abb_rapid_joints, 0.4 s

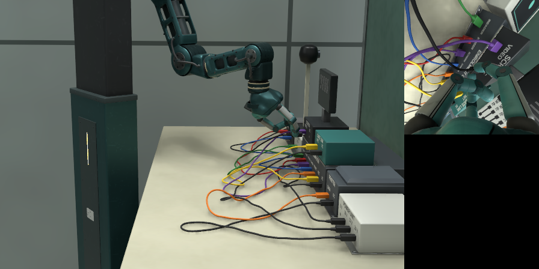R joints 80 18 87 1 -104 -45, 232 -453 112, 55 -38 -75, 61 -43 66, 20, tips 0 29 103, 12 7 150, -11 6 150. Torso joints 825. Base. Camera -916 -1564 480, 58 78 -23, 80 -60 1
MoveAbsJ [80.1,18.3,86.8,1.4,-104.1,-44.8], vmax, fine, tool0;
g_MoveTo 20.4;
Set_thumb [0.0,29.2,103.4];
Set_index [12.0,6.9,150.3];
Set_middle [-10.8,6.2,149.6];
Set_torso [825.3];
Set_base [0.0,0.0,0.0];

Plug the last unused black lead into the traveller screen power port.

MoveAbsJ [79.1,19.4,84.0,1.3,-102.3,-43.8], vmax, fine, tool0;
g_MoveTo 5.7;
Set_thumb [0.0,29.1,104.0];
Set_index [-2.5,-1.8,141.0];
Set_middle [3.5,-1.4,140.5];
Set_base [0.2,0.0,0.0];
